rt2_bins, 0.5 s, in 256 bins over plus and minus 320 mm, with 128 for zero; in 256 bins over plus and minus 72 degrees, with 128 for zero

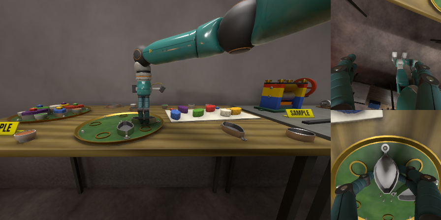R 635 -60 30, 0 1 -100, -98 18 0, 49, tips 0 -33 145, 12 33 146, -12 33 146. L 347 283 155, 1 1 -100, 0 -100 -1, 126, tips 0 75 145, 12 -74 147, -12 -74 147. Base. Camera 186 -25 166, 94 -26 -23, -26 -96 0

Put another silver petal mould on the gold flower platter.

0 128 128 127 128 128 128 186 128 128 128 128 128 128 128 128 128 128 128 128 128 128 128 0 128 128 128 128 128 128 128 128 128 128 128 128
